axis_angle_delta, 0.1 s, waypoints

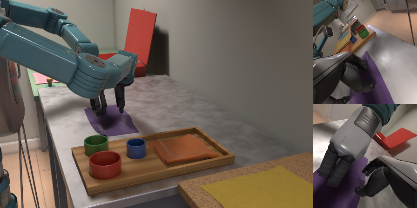R 489 17 48, -1 0 -100, 21 98 0, 47, tips 15 16 124, 21 78 125, 4 77 125. L 398 21 47, 0 0 -100, -13 99 0, 46, tips 15 -17 124, 21 -78 126, 4 -77 125. Base. Camera 152 -1176 498, 35 87 -34, 93 -37 0

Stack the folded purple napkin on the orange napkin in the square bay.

right position: 0.1 0.0 -3.5; rotation: -0.13 -0.69 0.71 0.7; gripper: 4.7; thumb: 0.0 -0.1 0.0; index: 0.0 0.1 0.0; middle: 0.0 0.1 0.0
left position: 0.0 0.0 -3.5; rotation: -0.06 -0.11 0.99 0.6; gripper: 4.7; thumb: 0.0 0.0 0.0; index: 0.0 0.0 0.0; middle: 0.0 0.0 0.0
base: 0.0 0.0 0.0
